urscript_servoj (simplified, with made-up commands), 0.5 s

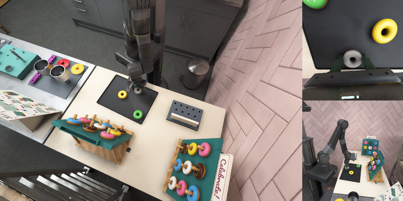R joints -54 42 125 0 13 39, 279 192 19, 0 0 -100, 27 -96 0, 57. Torso joints 531. Base. Camera 597 552 888, -32 -26 -91, -60 80 -1
servoj([-0.9445, 0.7289, 2.1839, -0.0081, 0.2283, 0.6769])
rq_move(123)
set_torso([0.531])
set_base([0.000, 0.000, 0.0000])

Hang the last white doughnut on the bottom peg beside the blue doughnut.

servoj([-0.7884, 0.5289, 2.2211, 0.0385, 0.1668, 0.4654])
rq_move(132)
set_base([0.000, 0.000, -0.0001])
